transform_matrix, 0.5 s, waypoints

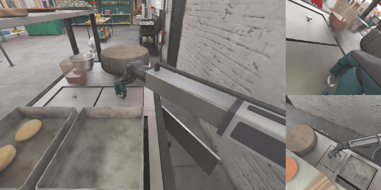R 711 590 1000, -1 7 -100, 77 64 3, 43, tips 15 18 122, 21 76 123, 4 76 123, -12 82 120, -27 82 106. Camera 65 493 1443, 82 -5 -57, -6 -100 -1
matrix: -0.642 0.767 -0.013 0.711 0.764 0.641 0.069 0.590 0.061 0.034 -0.998 1.000; gripper: 0.043; thumb: 0.015 0.018 0.122; index: 0.021 0.076 0.123; middle: 0.004 0.076 0.123; ring: -0.012 0.082 0.120; little: -0.027 0.082 0.106

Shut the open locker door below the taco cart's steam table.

matrix: -0.637 0.770 -0.027 0.709 0.766 0.637 0.087 0.546 0.084 0.035 -0.996 1.043; gripper: 0.042; thumb: 0.015 0.019 0.122; index: 0.021 0.077 0.123; ring: -0.012 0.077 0.120; little: -0.028 0.079 0.107
